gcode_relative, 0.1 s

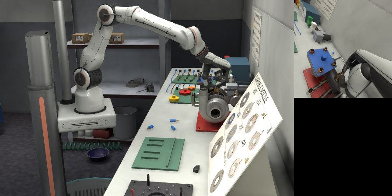R 637 -324 986, 6 1 -100, 99 15 6, 3, tips 25 49 154, 26 83 157, 9 63 92, -14 60 82, -31 59 74. Base. Camera 27 -1835 1450, 17 94 -30, 98 -19 -3

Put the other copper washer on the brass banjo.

G91 G1 X0.0 Y0.0 Z0.0 A0.0 B0.0 C0.0 S5.4
M100 (thumb) 0.0 -1.2 0.2
M100 (index) -0.8 1.0 0.0
